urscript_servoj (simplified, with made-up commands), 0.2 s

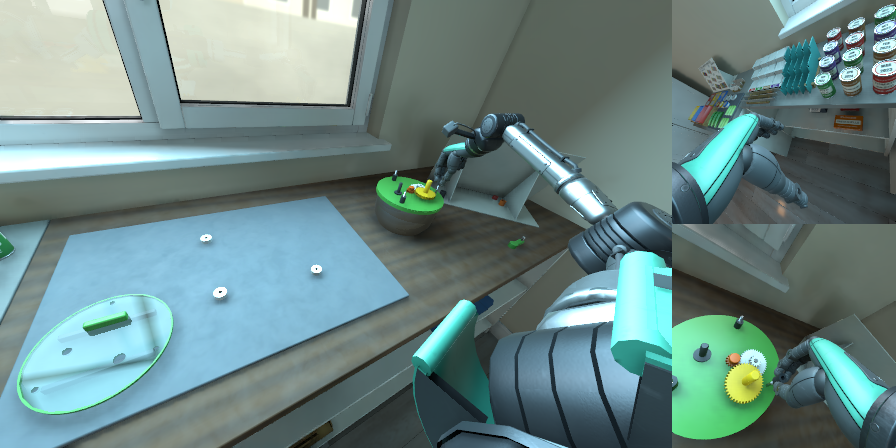R joints 128 99 -102 68 75 -63 9, 408 -770 170, 2 -3 -100, 77 -64 4, 5, tips 15 36 124, 24 57 125, 7 55 125, -10 43 56, -22 42 51. L joints 12 53 38 135 49 -115 37, 389 428 212, 0 0 -100, -86 -51 0, 96, tips 15 12 123, 21 -106 124, 4 -106 125, -13 -107 122, -28 -104 102. Torso joints 183. Base. Head -42 29. Camera 156 -61 461, 54 -59 -60, -66 -74 14
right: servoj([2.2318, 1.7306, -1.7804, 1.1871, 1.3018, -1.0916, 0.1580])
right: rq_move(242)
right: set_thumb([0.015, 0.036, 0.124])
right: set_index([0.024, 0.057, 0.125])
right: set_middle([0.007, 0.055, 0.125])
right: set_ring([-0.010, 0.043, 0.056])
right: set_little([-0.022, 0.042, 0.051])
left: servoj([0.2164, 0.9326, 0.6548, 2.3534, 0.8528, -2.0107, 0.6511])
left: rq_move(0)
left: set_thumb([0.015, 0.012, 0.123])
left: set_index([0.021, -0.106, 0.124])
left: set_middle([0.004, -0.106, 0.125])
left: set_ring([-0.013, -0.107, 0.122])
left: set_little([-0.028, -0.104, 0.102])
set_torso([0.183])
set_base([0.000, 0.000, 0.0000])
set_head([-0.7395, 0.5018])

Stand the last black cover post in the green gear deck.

right: servoj([2.2267, 1.7309, -1.7859, 1.1824, 1.3075, -1.0810, 0.1549])
right: rq_move(255)
right: set_thumb([0.016, 0.049, 0.120])
right: set_index([0.022, 0.049, 0.122])
right: set_middle([0.006, 0.050, 0.123])
right: set_little([-0.021, 0.041, 0.052])
set_base([0.000, 0.000, -0.0001])
